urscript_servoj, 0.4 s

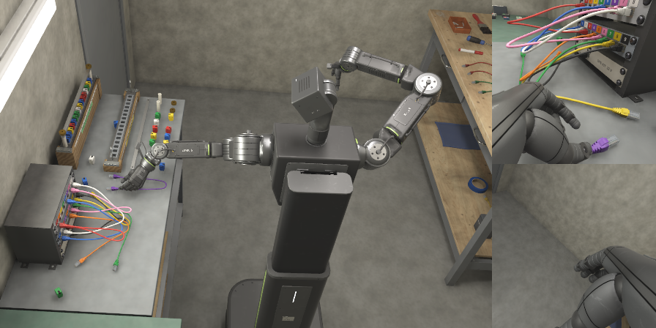R joints 127 44 -113 108 82 -68 65, 545 -160 353, 0 0 -100, 100 0 0, 81, tips 13 -10 103, 18 89 104, 3 90 105, -11 90 102, -24 88 86. L joints 46 0 94 90 -91 -47 118, 218 676 40, 7 72 -69, 100 -10 0, 11, tips 13 -23 104, 13 -56 106, 5 -37 62, -8 -34 56, -18 -33 50. Torso joints 813. Base. Camera -1159 343 1588, 70 -7 -71, -2 -100 8
servoj([2.2103, 0.7747, -1.9652, 1.8892, 1.4343, -1.1952, 1.1425]) # right
rq_move(0) # right
set_thumb([0.013, -0.010, 0.103]) # right
set_index([0.018, 0.089, 0.104]) # right
set_middle([0.003, 0.090, 0.105]) # right
set_ring([-0.011, 0.090, 0.102]) # right
set_little([-0.024, 0.088, 0.086]) # right
servoj([0.8019, 0.0041, 1.6333, 1.5621, -1.5832, -0.8222, 2.0532]) # left
rq_move(221) # left
set_thumb([0.013, -0.023, 0.104]) # left
set_index([0.013, -0.056, 0.106]) # left
set_middle([0.005, -0.037, 0.062]) # left
set_ring([-0.008, -0.034, 0.056]) # left
set_little([-0.018, -0.033, 0.050]) # left
set_torso([0.813])
set_base([0.000, 0.000, 0.0000])

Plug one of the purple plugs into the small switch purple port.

servoj([0.7986, 0.0011, 1.6319, 1.5565, -1.5857, -0.8206, 2.0603]) # left
rq_move(223) # left
set_index([0.012, -0.056, 0.106]) # left
set_ring([-0.009, -0.034, 0.055]) # left
set_little([-0.018, -0.033, 0.049]) # left
set_base([0.000, 0.000, -0.0003])
